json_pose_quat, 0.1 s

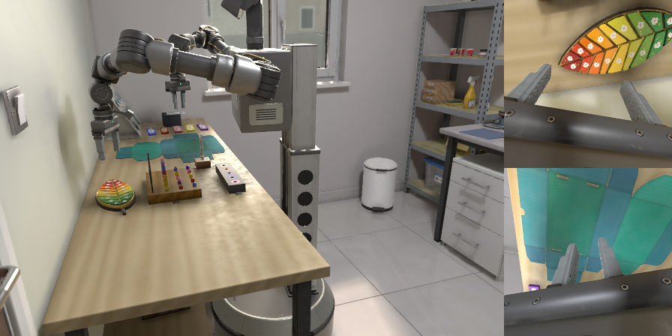R 365 -409 214, 0 0 -100, 83 56 0, 29. L 593 98 147, 0 0 -100, 25 97 0, 100. Base. Camera 261 1428 515, -12 -94 -33, -99 14 -3
{"right": {"position": [0.365, -0.409, 0.214], "rotation": [0.002, 0.472, 0.882, 0.001], "gripper": 0.029}, "left": {"position": [0.593, 0.098, 0.147], "rotation": [0.001, 0.124, 0.992, 0.002], "gripper": 0.100}, "base": [0.000, 0.000, 0.000]}

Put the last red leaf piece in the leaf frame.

{"done": true}
